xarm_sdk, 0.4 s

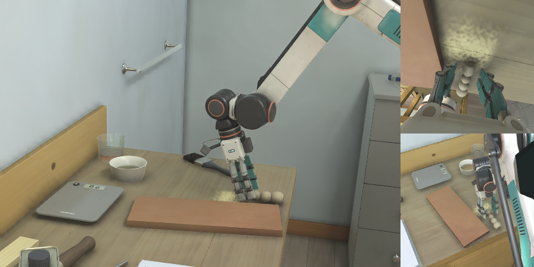R 466 -402 36, -30 16 -94, -47 -89 0, 58. Camera 997 1026 685, -25 -92 -31, -97 25 4
arm.set_servo_cartesian([465.7, -402.3, 35.5, 179.9, 20.0, -27.8])
arm.set_gripper_position(410)

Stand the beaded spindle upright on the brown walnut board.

arm.set_servo_cartesian([465.8, -401.9, 34.0, 179.9, 20.0, -27.8])
